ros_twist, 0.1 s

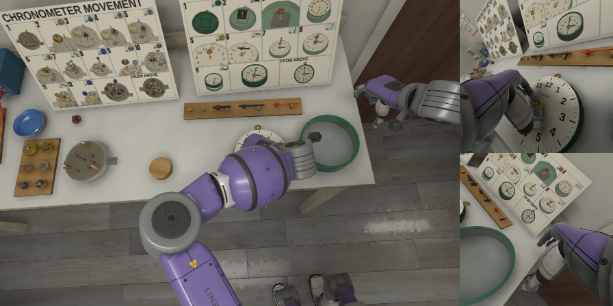R 561 -199 103, 0 0 -100, 99 13 0, 56, tips 15 -2 125, 15 95 125, 6 44 74, -10 40 66. L 536 96 26, 0 0 -100, -79 -61 -1, 6, tips 18 -31 106, 18 -61 108, 7 -44 68, -10 -41 60. Base. Camera 300 179 777, 33 0 -94, -24 -97 -8

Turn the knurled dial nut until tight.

right_twist: {linear: {x: 0.000, y: 0.000, z: 0.000}, angular: {x: 0.00, y: 0.00, z: 0.00}}
right_gripper: {position: 0.056}
right_thumb: {thumb_x: 0.000, thumb_y: 0.000, thumb_z: 0.000}
right_index: {index_x: 0.000, index_y: 0.000, index_z: 0.000}
right_middle: {middle_x: 0.000, middle_y: 0.000, middle_z: 0.000}
right_ring: {ring_x: 0.000, ring_y: 0.000, ring_z: 0.000}
left_twist: {linear: {x: 0.010, y: -0.004, z: 0.000}, angular: {x: -0.01, y: 0.00, z: -2.02}}
left_gripper: {position: 0.000}
left_thumb: {thumb_x: 0.000, thumb_y: 0.000, thumb_z: 0.000}
left_index: {index_x: 0.000, index_y: 0.000, index_z: 0.000}
left_middle: {middle_x: 0.000, middle_y: 0.000, middle_z: 0.000}
left_ring: {ring_x: 0.000, ring_y: 0.000, ring_z: 0.000}
cmd_vel: {linear: {x: 0.000, y: 0.000}, angular: {z: 0.00}}
